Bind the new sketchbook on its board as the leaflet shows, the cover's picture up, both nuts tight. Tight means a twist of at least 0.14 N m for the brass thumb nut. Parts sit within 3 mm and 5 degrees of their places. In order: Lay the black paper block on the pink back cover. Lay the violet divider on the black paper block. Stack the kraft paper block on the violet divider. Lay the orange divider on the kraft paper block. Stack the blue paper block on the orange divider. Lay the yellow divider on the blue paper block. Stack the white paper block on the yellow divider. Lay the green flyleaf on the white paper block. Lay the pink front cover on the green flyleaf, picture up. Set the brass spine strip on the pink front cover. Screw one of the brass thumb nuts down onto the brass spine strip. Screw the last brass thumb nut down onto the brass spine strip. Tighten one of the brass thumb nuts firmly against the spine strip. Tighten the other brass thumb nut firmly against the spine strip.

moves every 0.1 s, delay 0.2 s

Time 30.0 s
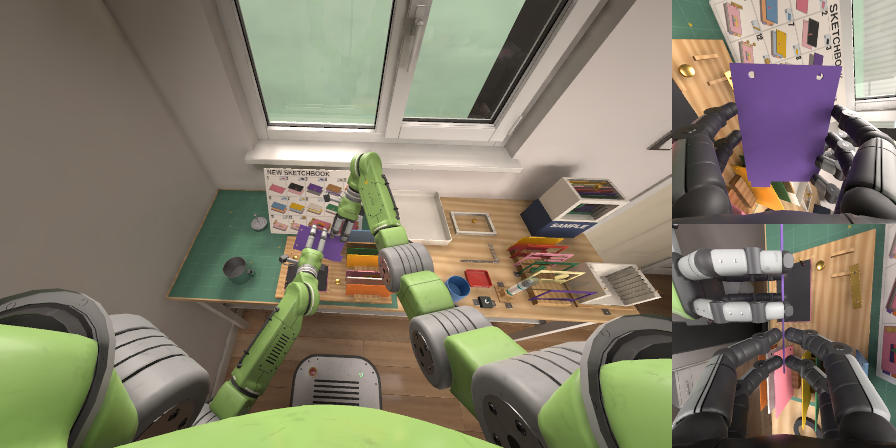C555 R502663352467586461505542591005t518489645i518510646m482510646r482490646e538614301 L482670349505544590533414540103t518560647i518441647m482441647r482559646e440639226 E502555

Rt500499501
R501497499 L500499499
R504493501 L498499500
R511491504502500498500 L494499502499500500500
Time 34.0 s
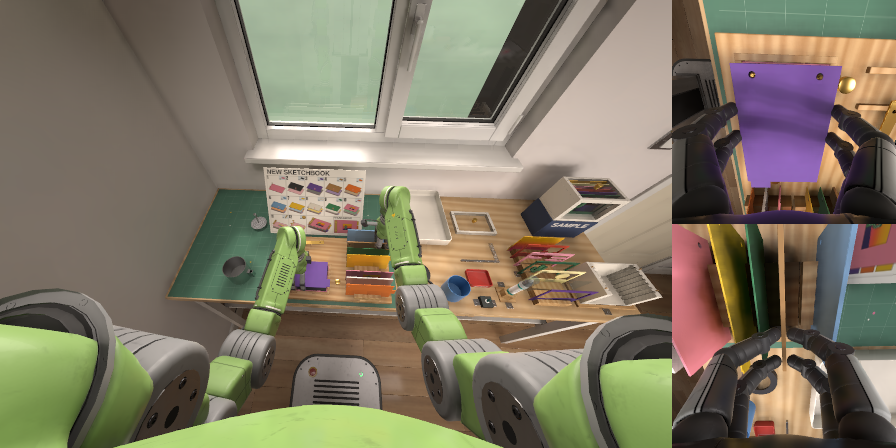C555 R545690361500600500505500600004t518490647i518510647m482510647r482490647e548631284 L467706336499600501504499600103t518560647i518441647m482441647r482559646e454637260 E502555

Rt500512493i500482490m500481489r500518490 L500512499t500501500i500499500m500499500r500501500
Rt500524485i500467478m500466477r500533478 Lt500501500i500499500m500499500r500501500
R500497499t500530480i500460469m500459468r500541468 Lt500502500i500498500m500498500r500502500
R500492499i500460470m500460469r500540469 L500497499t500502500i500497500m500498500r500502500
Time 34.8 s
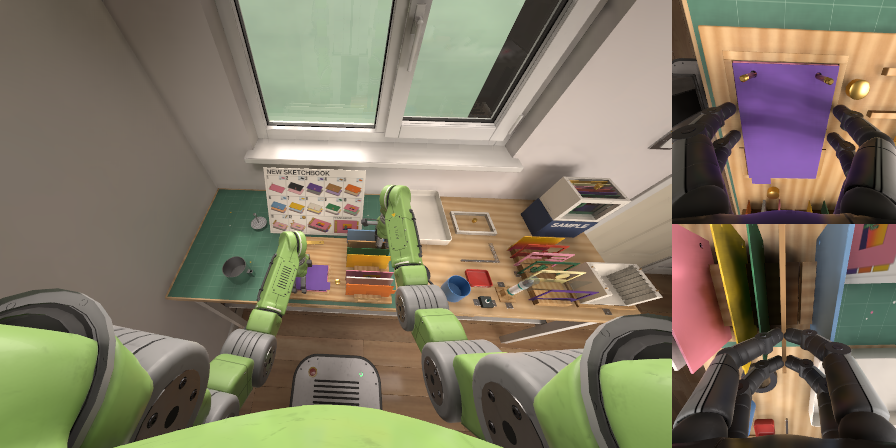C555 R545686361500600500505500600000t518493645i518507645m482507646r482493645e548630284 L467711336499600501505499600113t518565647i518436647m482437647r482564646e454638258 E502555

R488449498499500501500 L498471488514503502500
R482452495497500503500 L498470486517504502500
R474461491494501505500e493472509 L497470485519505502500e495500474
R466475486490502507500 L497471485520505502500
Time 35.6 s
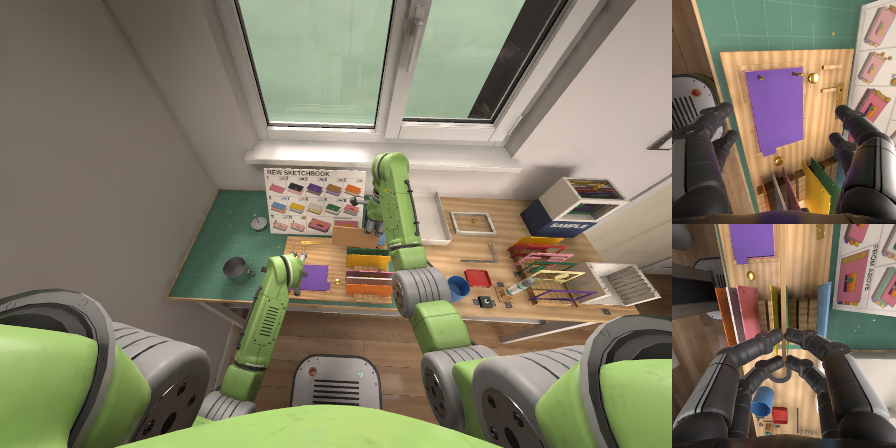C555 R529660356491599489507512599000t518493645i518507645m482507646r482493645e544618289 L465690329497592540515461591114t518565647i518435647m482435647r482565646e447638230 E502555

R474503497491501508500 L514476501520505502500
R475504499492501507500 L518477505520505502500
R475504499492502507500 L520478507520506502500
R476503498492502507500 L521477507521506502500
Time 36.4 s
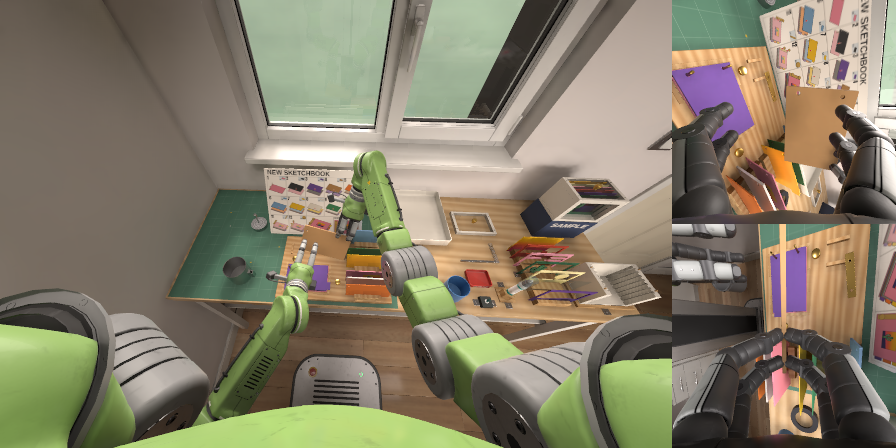C555 R506663352471589464506539592000t518493645i518507645m482507646r482493645e539614299 L476669332501557582530421554114t518565647i518435647m482435647r482565646e432634216 E502555

R498499499 L508505526506502500500
R501500499501500501500 L504508522
L502506515501500500500
R501499498
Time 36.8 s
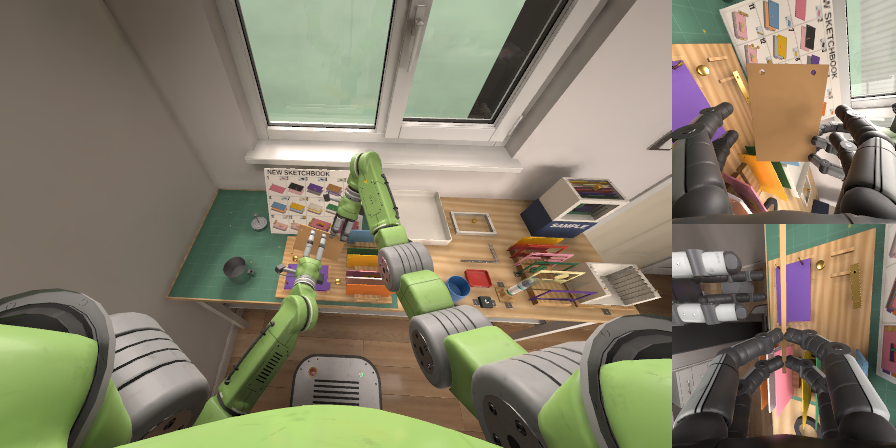C555 R502663352468586461505542590000t518493645i518507645m482507646r482493645e538615301 L481667342505542590533414539114t518565647i518435647m482435647r482565646e436638222 E502555

L500501501
hold
L500499499
hold
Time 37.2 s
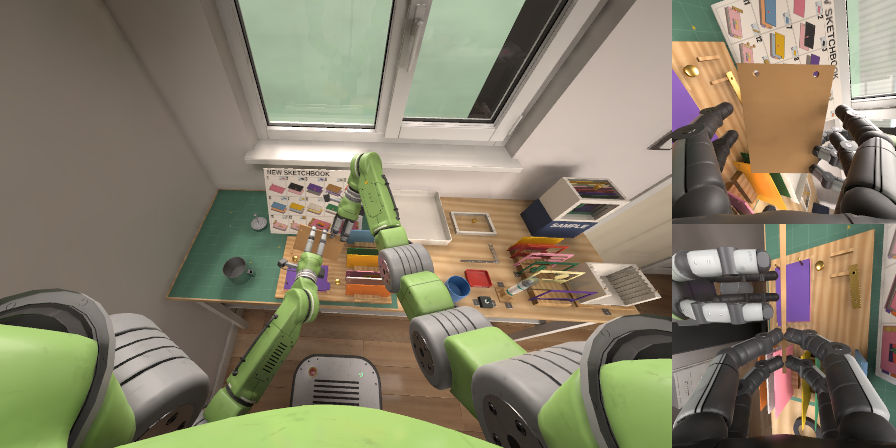C555 R502663352467586462505542591000t518493645i518507645m482507646r482493645e538615300 L481668345504542591533414538114t518565647i518435647m482435647r482565646e437639223 E502555

hold
hold
L501500501
L501501503499500500500
L501502507
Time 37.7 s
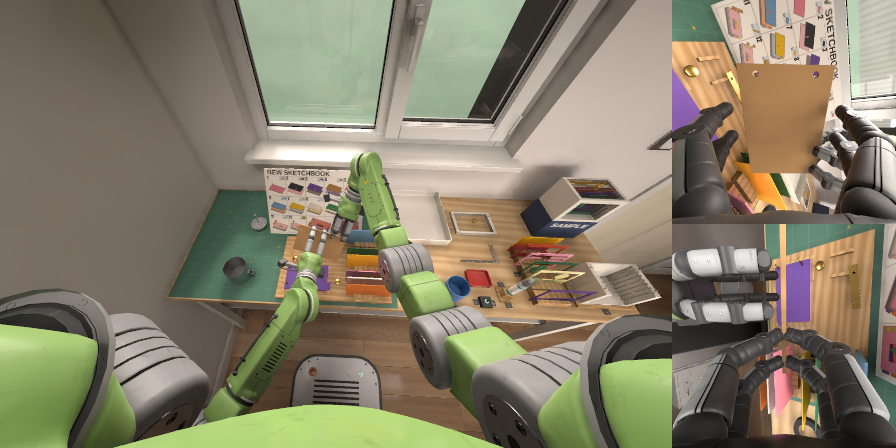C555 R502663352467586462505542591000t518493645i518507645m482507646r482493645e538615301 L481668345504542591533414539114t518565647i518435647m482435647r482565646e438639223 E502555

L500502508499501500500t500497499i500503500m500502500r500496500
L500502506t500495499i500505500m500505500r500494500
L501501503t500495500i500505500r500494500
Lt500497500i500505500m500504500r500494500
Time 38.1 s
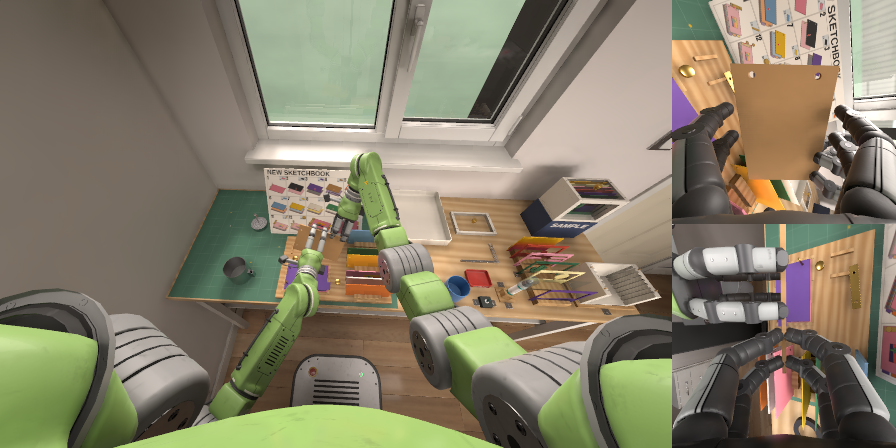C555 R502663352467586462505542591000t518493645i518507645m482507646r482493645e538615301 L482669348505543590533414539111t518563647i518437647m482437647r482563646e440640225 E502555

L500500499t500498500i500501500m500505500r500499500
Lt500498500m500499500
Lt500500501i500505501m500503501r500494501
Lt500496501i500511501m500509501r500487501
Li500510501r500488501
Lm500508501
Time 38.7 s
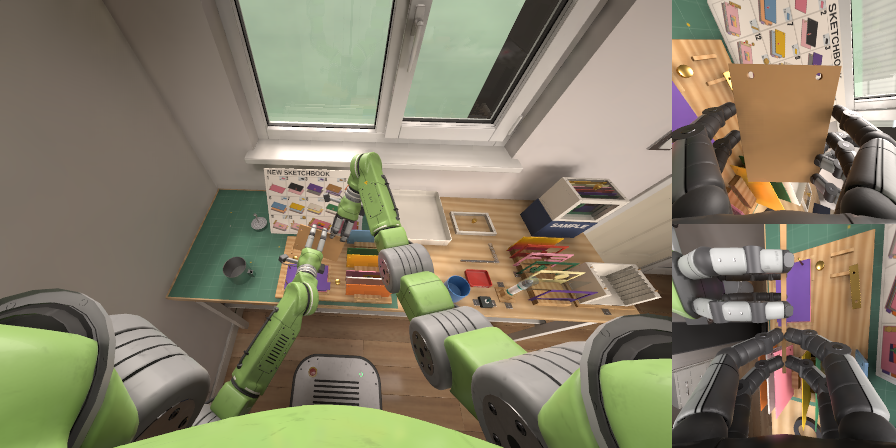C555 R502663352467586462505542591000t518493645i518507645m482507646r482493645e538615300 L482670349505543590533414539102t518559647i518441646m482441647r482559646e440640225 E502555

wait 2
Rt500515492i500477487m500477487r500522488
Rt500501500i500499500m500499500r500501500
Rt500499500i500501500m500501500r500499500
Rt500499500i500501500m500501500r500499500
Rt500499499i500501499m500501499r500499499
Rt500498499i500502499m500502499r500498499
Rt500497499m500502499r500498499
Rt500498500m500502500r500498500
R501497499i500502501m500503501r500498501 L500499500
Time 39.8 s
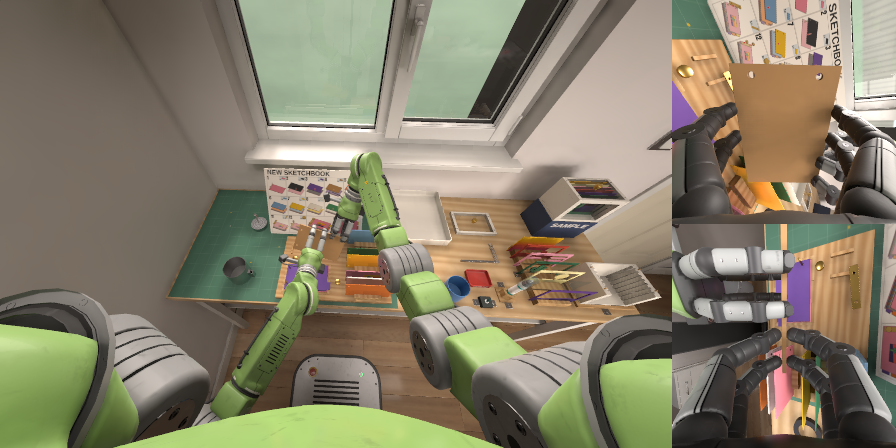C555 R502663352467586462505542591006t518489645i518511645m482511646r482489645e538615301 L482670349505543590533414540102t518559647i518441646m482441647r482559646e440640225 E502555

R504494500t500498501i500502501r500498501 L499499500
R511491497502499498500t500498501i500502501r500498501 L494499502499500499500
R520490490505499496500m500501500 L488498504498499499500
R529493479509499493500m500501500 L484500504494498499500
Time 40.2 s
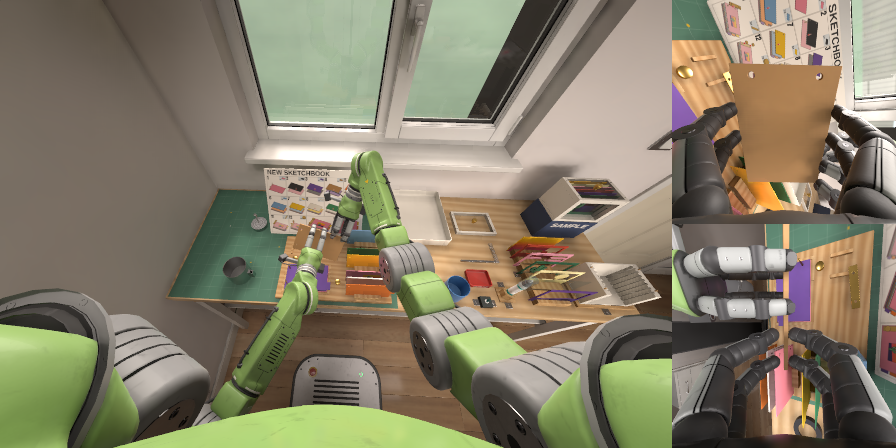C555 R503662352467587462505542591010t518487646i518513646m482513646r482487646e538614301 L481670349505544590533414540102t518559647i518441646m482441647r482559646e441640225 E502555

R536498467511498491500 L485505501488497499500
R541502460513497489500 L489511495482495499500
R542505459513497488500 L494516490476494498500
R541511460512498488500 L497519487472493498500
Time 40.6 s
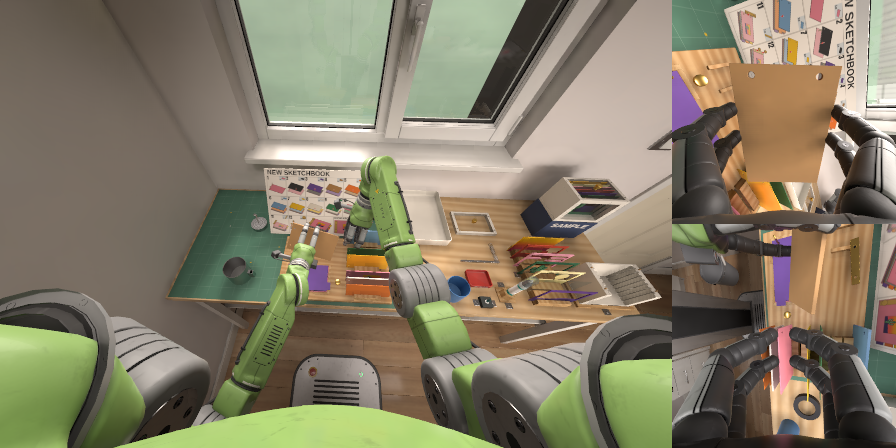C555 R517660341479595476507525596012t518486646i518514646m482514646r482486647e544615281 L474672350503557582529421554102t518559647i518441646m482441647r482559646e444639227 E502555

R539518462511498490500 L498520488471493497500
R536526464509498491500 L498521488470492497500
R533532465508498492500 L498521488470492497500
R527534470506499493500 L498521488471492498500
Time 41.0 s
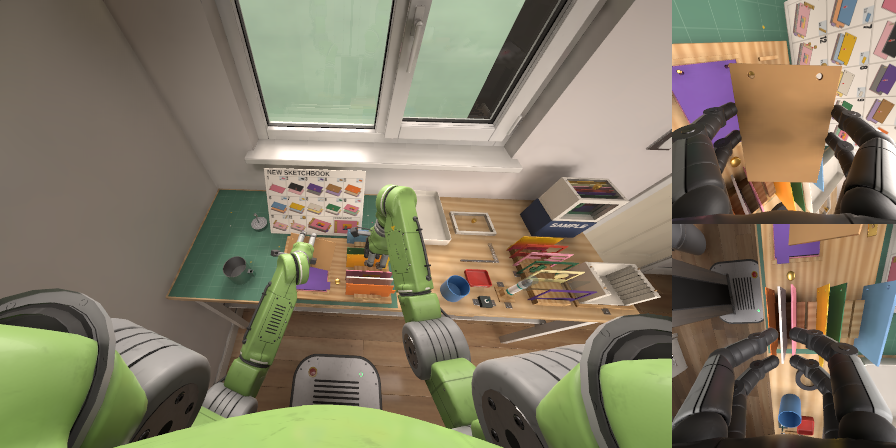C555 R532665329491599491506509599012t518486646i518514646m482514646r482486647e547622264 L473681346499581559521443579102t518559647i518441646m482441647r482559646e448639235 E502555

R520532477504499495500 L498521488471493498500
R512526486502499497500 L498521488473493498500
R505519493 L498523490476494498500
R501511498 L498523493483496499500
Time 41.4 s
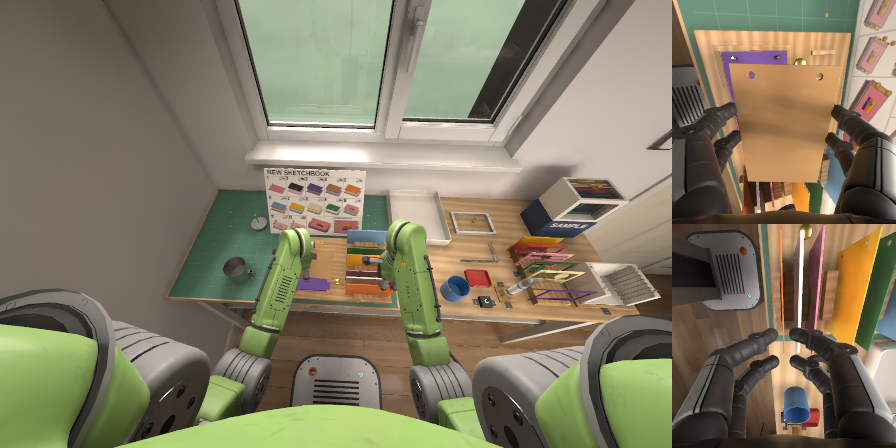C555 R542680318499600499505501600012t518486646i518514646m482514646r482486647e550633243 L472691339499598517510483598102t518559647i518441646m482441647r482559646e454637254 E502555

L498523495490497499500
Re501477495 L499518497
L499512498499500500500
Re500477495 L500505498
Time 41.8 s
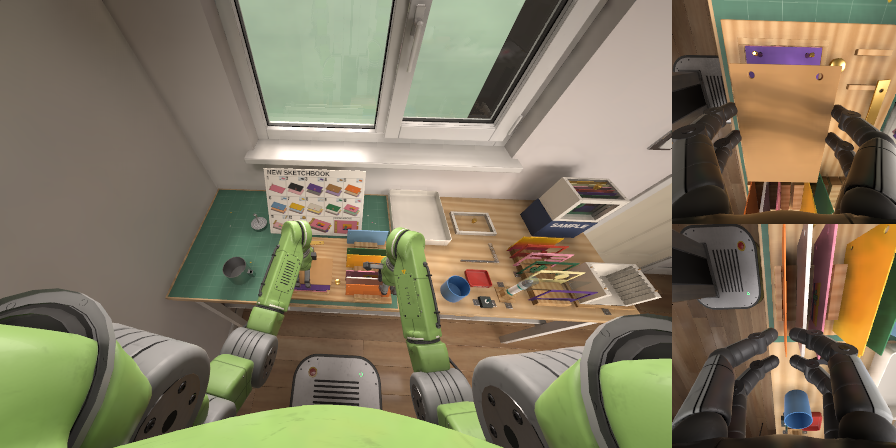C555 R543682317500600499505501600012t518486646i518514646m482514646r482486647e550634242 L472701336500600500505500600102t518559647i518441646m482441647r482559646e455637261 E502555

L500501499500500500500
hold
hold
Re500477495
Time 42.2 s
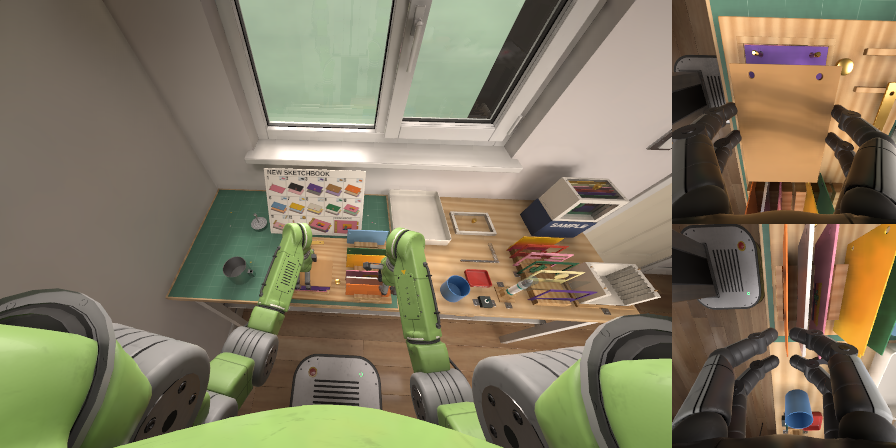C555 R543682317500600500505500600012t518486646i518514646m482514646r482486647e550634242 L472702337500600500505500600102t518559647i518441646m482441647r482559646e455637262 E502555

Re501477495
Re501477495
Re501477495
Re500477495
Re500477495
Re500477495
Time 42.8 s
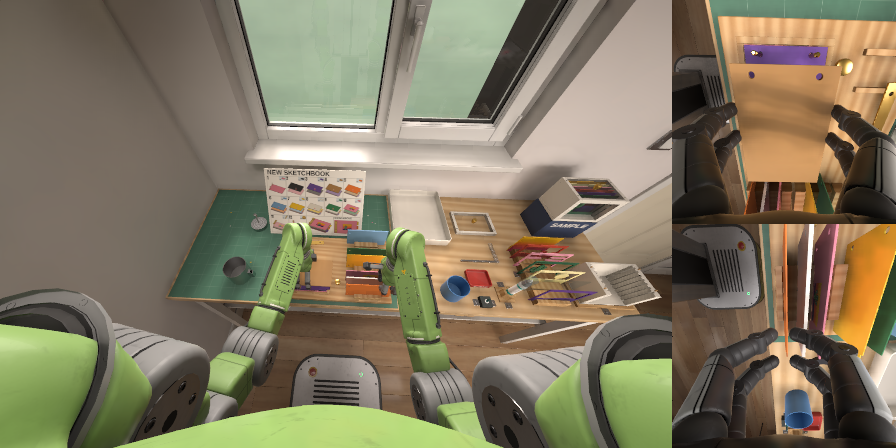C555 R543682317500600499505501600012t518486646i518514646m482514646r482486647e550634242 L472702336500600500505500600102t518559647i518441646m482441647r482559646e455637261 E502555

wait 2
R500503499 L497500499
R500507500 L493500499
R500511500 L489502499
R500513500 L488503500
R500513500 L491505499
R499511500t500502500i500498500m500498500r500503500 L495506500
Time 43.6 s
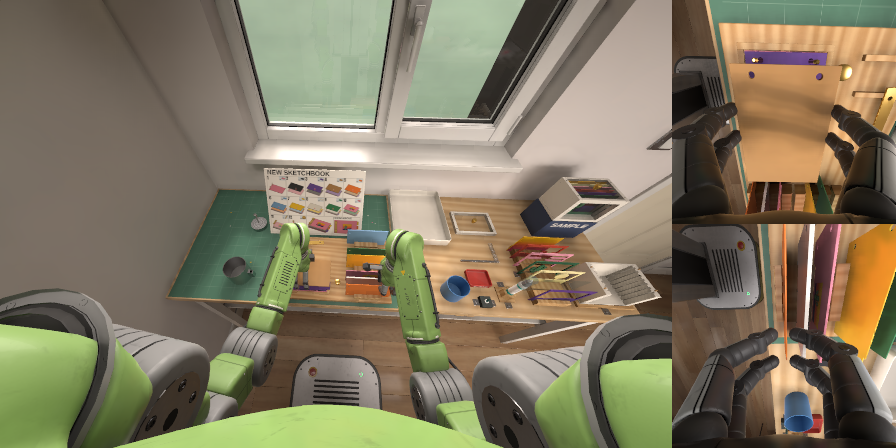C555 R543686318500600499505501600012t518486646i518514646m482514646r482486647e550636242 L469703337500600500505500600102t518559647i518441646m482441647r482559646e454637261 E502555

R500509499t500504500i500495500m500495500r500505500 L498508499
R500506499r500505500 L499510499
Rt500504500i500495500m500495500r500505500 L500513499
R500500499t500504500i500495500m500495500r500505500 L500515499t500498500i500506501m500506501r500492501
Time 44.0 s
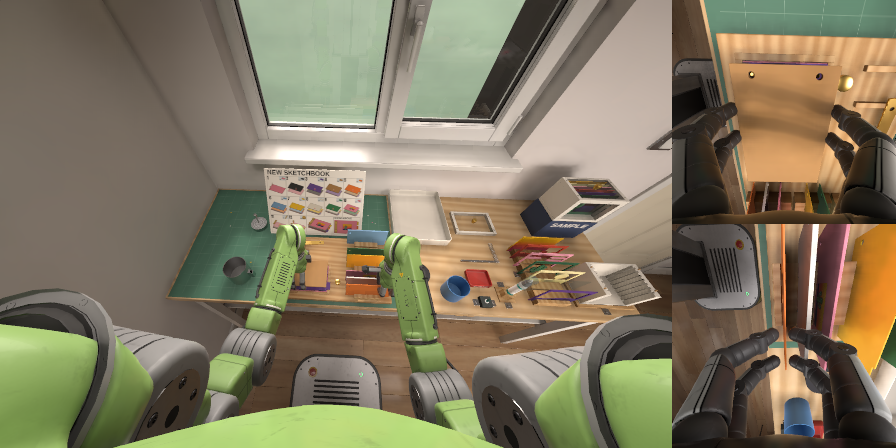C555 R543690318500600499505501600006t518489646i518511647m482511647r482489647e550637242 L467706337500600499505501600102t518559647i518441646m482441647r482559646e454638261 E502555

Rt500504500i500495500m500495500r500505500 L500514499t500499500i500502500m500502500r500497500
Rt500500501i500499499m500499499r500501499 L500510499t500501500i500499500m500499500r500501500
Rt500510495i500483491m500483491r500518491 L500505499t500501500i500499500m500499500r500501500
R500499499t500522487i500468479m500468479r500533478 Lt500502500i500498500m500498500r500502500
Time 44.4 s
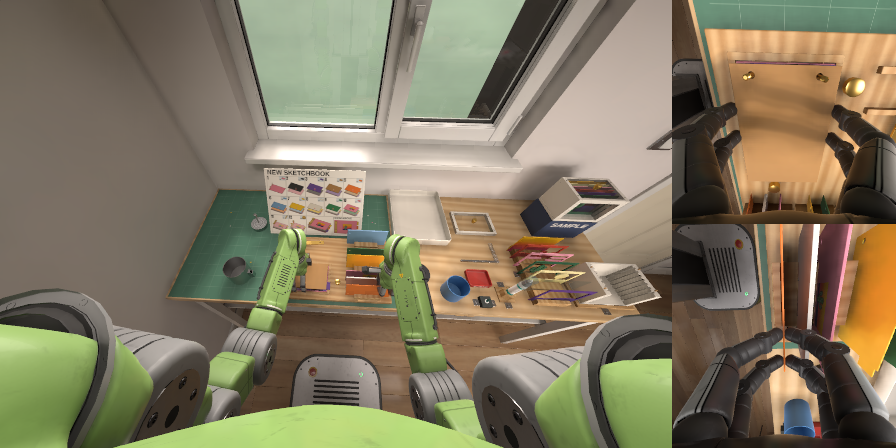C555 R543691318500600500505500600000t518492647i518508647m482508647r482492648e550637242 L467712337500600499505501600103t518560647i518440646m482440647r482560646e454639262 E502555

R500493499t500529480i500459469m500460469r500541468 L500496499t500503500i500498500m500498500r500502500
R500485499 L500491499501501500500t500504500i500495500m500496500r500505500
R498474499i500461470m500461470 L499483497503501500500i500496500
R496465499 L499476495506502500500i500498500
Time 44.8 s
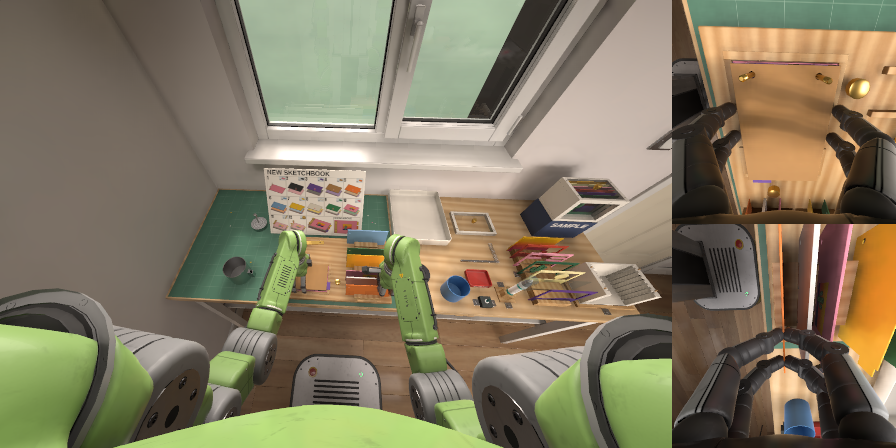C555 R543689318500600499505501600000t518494645i518505646m482506645r482494646e550636242 L467712337500600500505500600109t518563647i518438646m482438647r482562646e454639261 E502555

R492455500 L499472491510502501500r500500501
R489450501 L498472488515504502500
R485454508499501501500e497470519 L497472486518504502500e495501473
R483463518496501503500 L497472485519505502500
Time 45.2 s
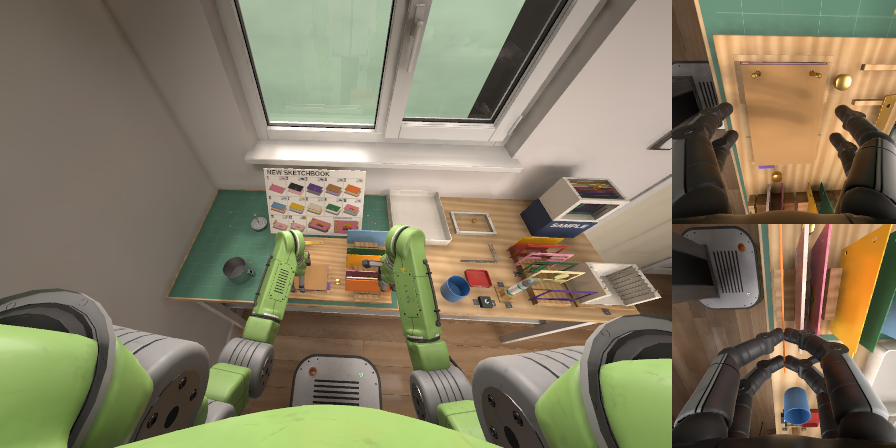C555 R541674318500600500505500600000t518495645i518506646m482506645r482495646e550630245 L466702335499599511508489599114t518565647i518435646m482435647r482565646e452639250 E502555

R479477533494501505500e493466544 L496472485520505502500e493500469
R477488544492501506500e491470555 L497474485520505502500
R475495548491501507500e490474559 L499473488521505502500
R473497547491502508500e490481560 L503474491521505502500
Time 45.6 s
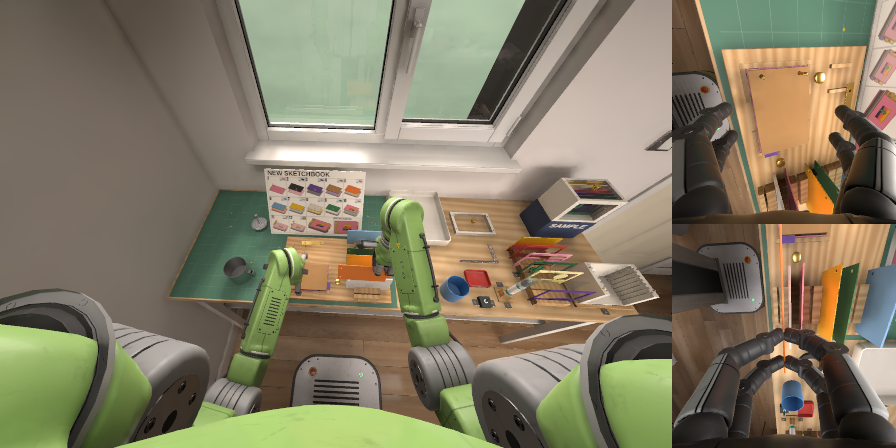C555 R533662328495600494506506600000t518495645i518506646m482506645r482495646e547618262 L465691331498593536515465592114t518565647i518435646m482435647r482565647e448640231 E502555

R472500538492502508500 L509475497520505502500
R470501528492502509500 L514477501520505502500
R469502519491502509500 L518477504520505501500
R468504514491502509500 L520478505520505501500
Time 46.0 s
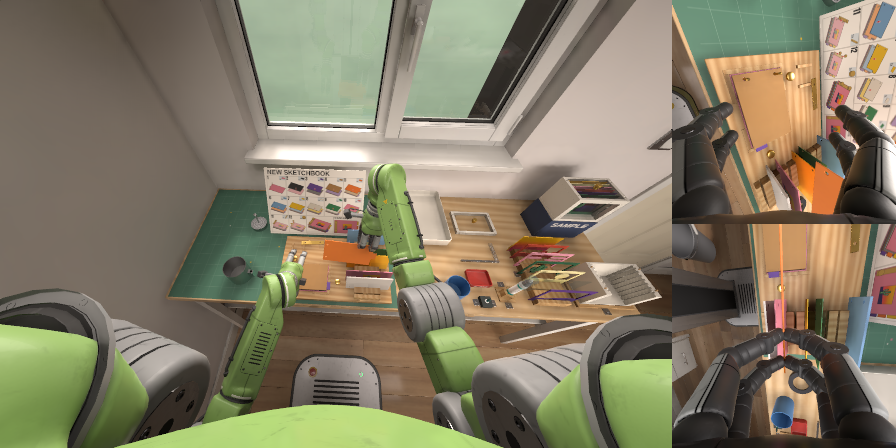C555 R522660344485597480507521597000t518495645i518506646m482506645r482495646e543610283 L467679328498579561523441577114t518565647i518435646m482435647r482565647e440636217 E502555

R468505511491502509500 L520478506520505502500
R470505510491502509500e495502516 L520478507520505502500e482491503
R476504509493502507500e494496522 L519482511518505502500
R483503506495501505500 L517487515516504501500
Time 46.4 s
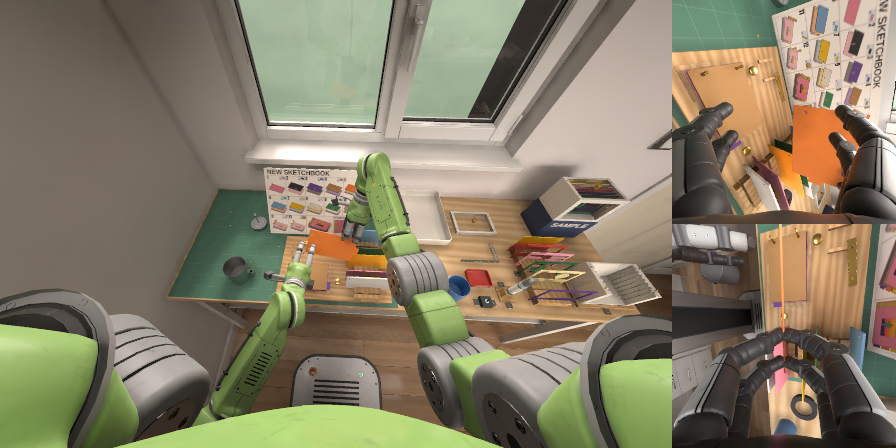C555 R508662350473590467506536593000t518495645i518506646m482506645r482495646e539609297 L475670332501560580529423557114t518565647i518435646m482435647r482565647e432635217 E502555

R491503502497501503500 L512497521511503501500
L508504525506502500500
L504507522
R501500499501500501500 L502506515501500500500
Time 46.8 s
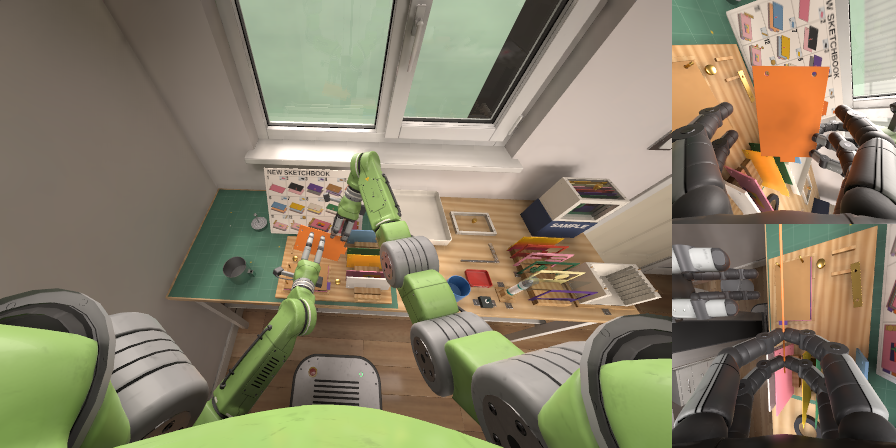C555 R502663352468586461505543590000t518495645i518506646m482506645r482495646e538607301 L481666339504543590533414540114t518565647i518435646m482435647r482565647e435638221 E502555

L500503507
hold
hold
hold
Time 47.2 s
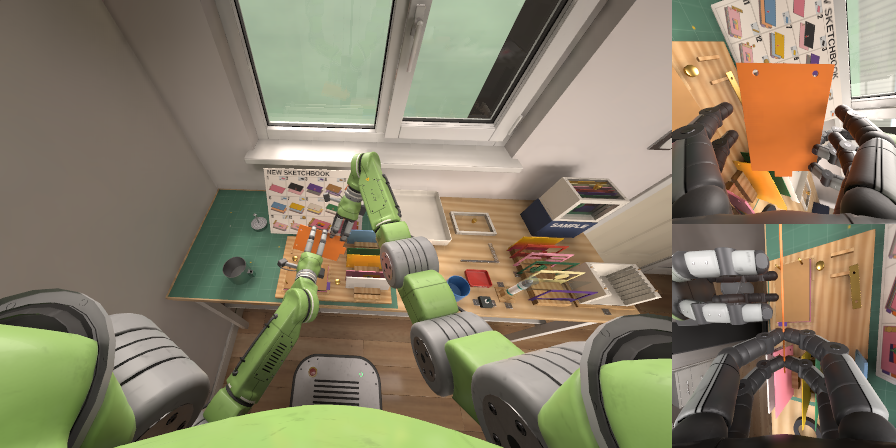C555 R502663352467586462505542591000t518495645i518506646m482506645r482495646e538608301 L481668345505542591533414538114t518565647i518435646m482435647r482565647e437639223 E502555

hold
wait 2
L501501501
L501502503
L501502506
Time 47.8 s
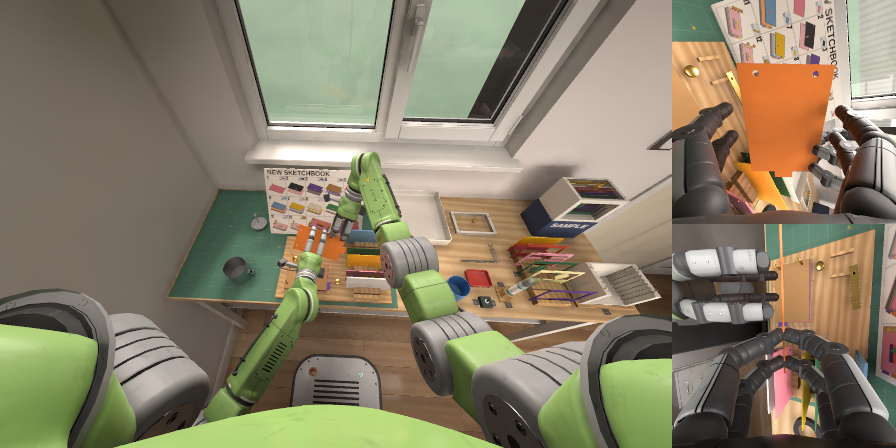C555 R502663352467586462505542591000t518495645i518506646m482506645r482495646e538608301 L481668345505542591533414539114t518565647i518435646m482435647r482565647e438639223 E502555

L501503508500499499500t500497500i500504500m500503500r500498500
L501502507t500495500i500506500m500505500r500496500
L501501504i500506500r500496500
Lt500497500i500506500m500505500r500496500
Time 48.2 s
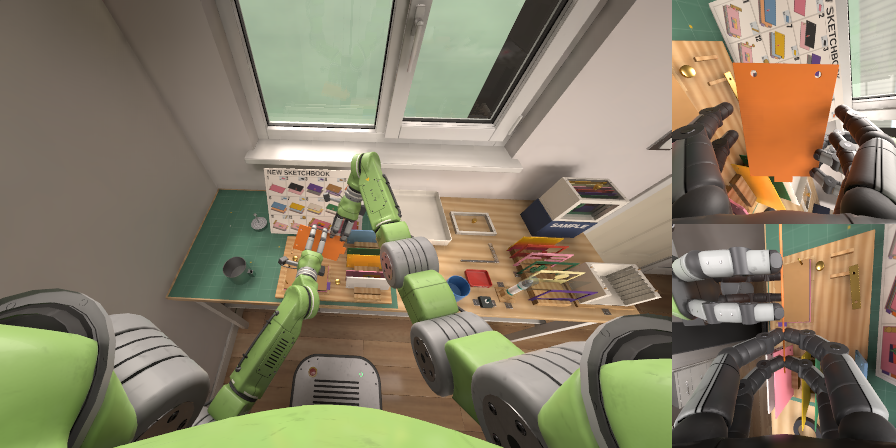C555 R502663352467586462505542591000t518495645i518506646m482506645r482495646e538608301 L482669348504542591532414539112t518564647i518436646m482436647r482564647e439640225 E502555

Lt500499500i500501500m500505500r500496500
Lt500502500i500502501m500501500r500499500
Lt500497501i500508501m500506501r500494501
Lt500495501i500511501m500509501r500492501
hold
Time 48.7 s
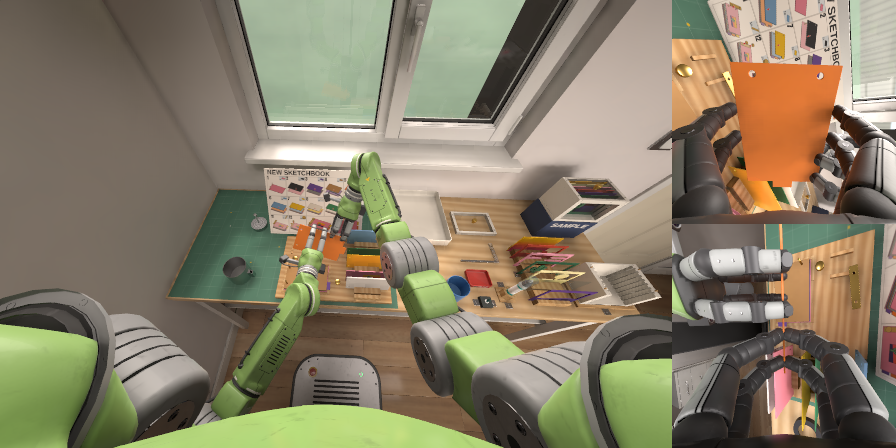C555 R502663352467586462505542591000t518495645i518506646m482506645r482495646e538608301 L482670349504542591532414539103t518561647i518442646m482441647r482560647e440640226 E502555

Lr500491501
Lm500507501
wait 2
Rt500515492i500478488m500478488r500522488
Rt500500501i500499500m500499500r500501500
Rt500499500i500501500m500501500r500499500
Rt500499500i500501500m500501500
Rt500499499i500501499m500501499r500499499
Rt500498499i500502499m500502499r500498499
Rt500494500i500506500m500505500r500494500
Rm500506501
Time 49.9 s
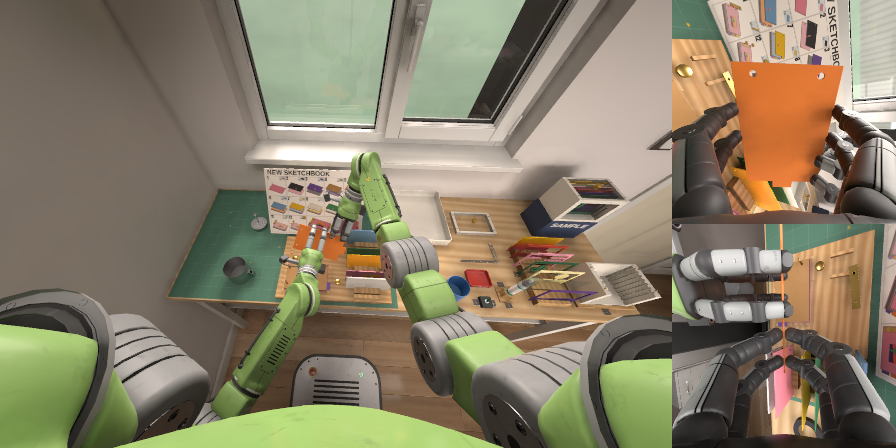C555 R502663352467586462505542591002t518491646i518509646m482509646r482491646e538608301 L482670349504542591532414539102t518560647i518442646m482442647r482560647e440640226 E502555

Rm500504501
hold
R502497500 L499500499
R504493502 L498500500
R512491506502500498500 L494499502499500500500
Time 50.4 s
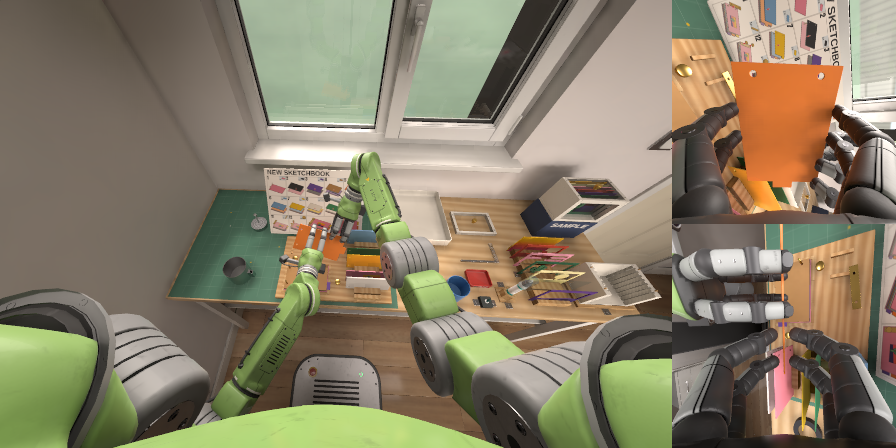C555 R502663352467586462505542591012t518486646i518514646m482514646r482486646e538608301 L482670349504542591532414539102t518560647i518442646m482442647r482560647e440640226 E502555

R522490511506499495500 L488498505498500500500
R533493515510498492500 L484501504494498500500
R542497518513498490500 L484506501488496499500
R547503520514498489500 L489511495481495498500
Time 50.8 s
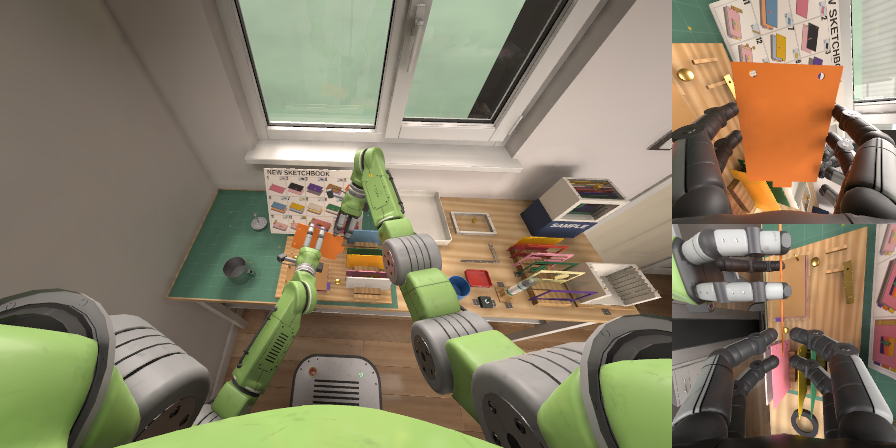C555 R508660356471589466506537593012t518486646i518514646m482514646r482486646e540605301 L478670351504544590532414541102t518560647i518442646m482442647r482560647e442640225 E502555

R548507521515498488500 L494515491476495498500
R546514520514497488500 L498519488473494497500
R543522520512498489500e509513496 L499520487471493497500
R539530519510498491500e509515498 L498520487470493497500
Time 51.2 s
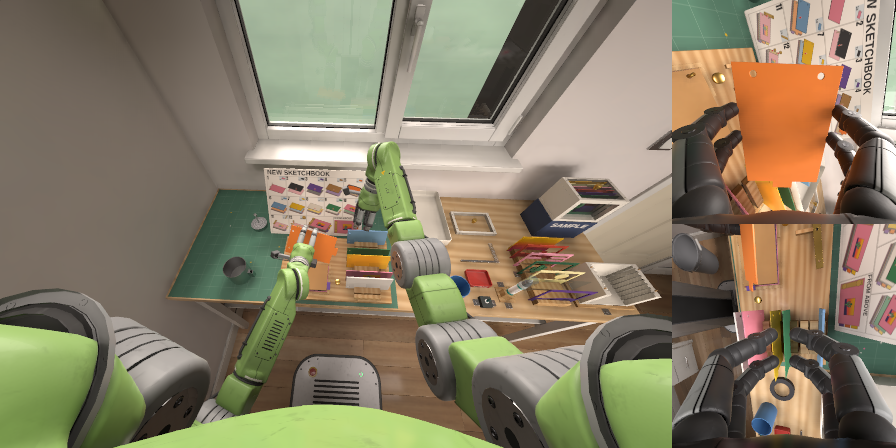C555 R527662365486598484507517598012t518486646i518514646m482514646r482486646e545609299 L474676348500567574526428565102t518560647i518442646m482442647r482560647e446640231 E502555

R534534518509499493500e509516499 L497520488470493497500
R526535512507499495500e506515498 L498522487471493497500e509500525
R516529508505499497500 L498521487471493497500
R507521503503499498500 L497521488472493498500
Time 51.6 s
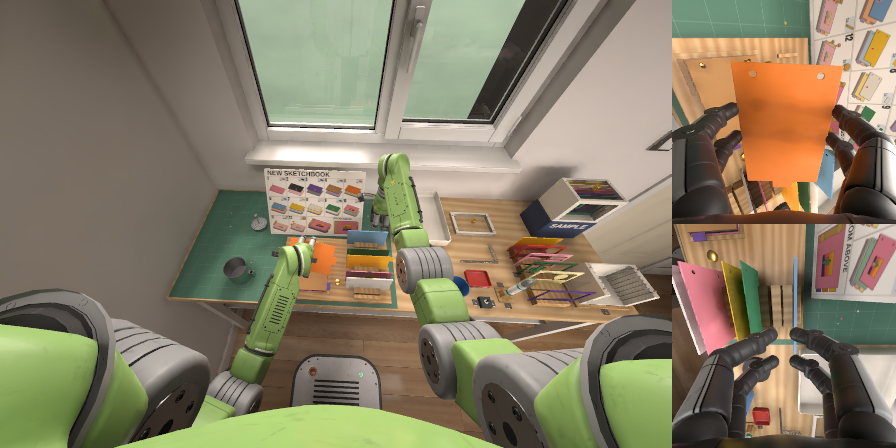C555 R543675373498600496506504600012t518486646i518514646m482514646r482486646e548615298 L473686342498591542516459590102t518560647i518442646m482442647r482560647e451639245 E502555

R502512500502500499500 L498521491475494498500
R500505499 L498523493482496499500
L499523495490498499500
L499519497495499500500
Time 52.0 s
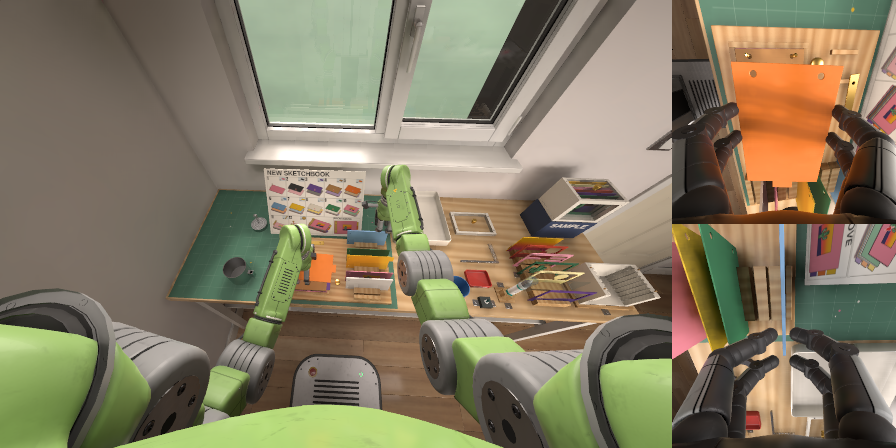C555 R546683375500600500505500600012t518486646i518514646m482514646r482486646e548617298 L472695337500600507507493600102t518560647i518442646m482442647r482560647e455637259 E502555

R500499498 L499512498
L500506499
hold
L500500499
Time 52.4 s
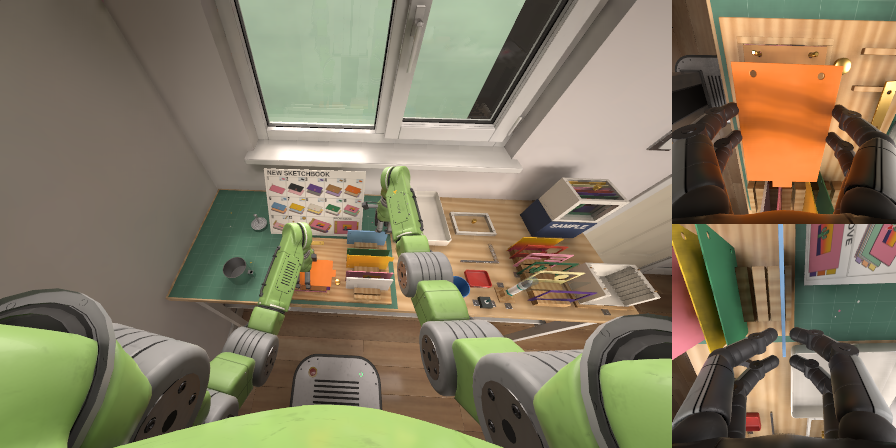C555 R546683375500600500505500600012t518486646i518514646m482514646r482486646e548617297 L472702336500600499505501600102t518560647i518442646m482442647r482560647e455638261 E502555

hold
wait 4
R500503499e500505501 L497500499e499505500
R500506499 L493501499
R500511498 L490503499501499500500
